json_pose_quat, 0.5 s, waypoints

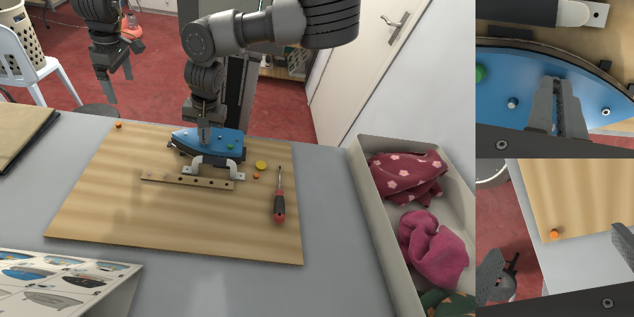R 390 -260 964, 0 0 -100, 99 11 0, 110. L 434 -5 872, 0 0 -100, 0 -100 0, 6. Camera 917 126 1367, -66 -3 -75, -17 98 11
{"right": {"position": [0.390, -0.260, 0.964], "rotation": [0.000, -0.666, -0.746, -0.001], "gripper": 0.110}, "left": {"position": [0.434, -0.005, 0.872], "rotation": [0.000, 1.000, -0.002, 0.000], "gripper": 0.006}}

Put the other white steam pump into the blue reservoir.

{"left": {"position": [0.434, -0.005, 0.867], "rotation": [0.001, 1.000, -0.001, 0.000], "gripper": 0.017}}
